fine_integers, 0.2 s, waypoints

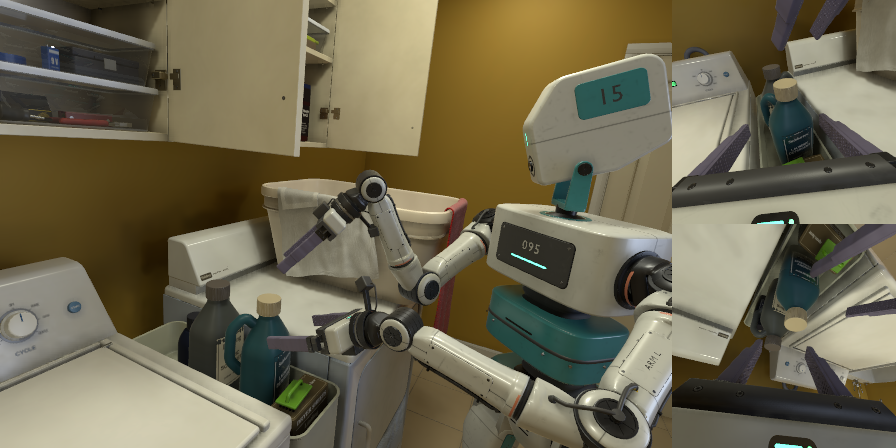R 651 -194 227, 64 -22 -73, 33 94 0, 80. L 641 -91 102, 53 -75 -38, -82 -58 -1, 128. Camera 813 627 510, -31 -93 -22, -95 30 8
65126,-19427,22655,3986,23663,-1549,7972,64148,-9102,10197,20046,-10451,13407,12794

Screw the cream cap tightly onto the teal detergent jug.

done
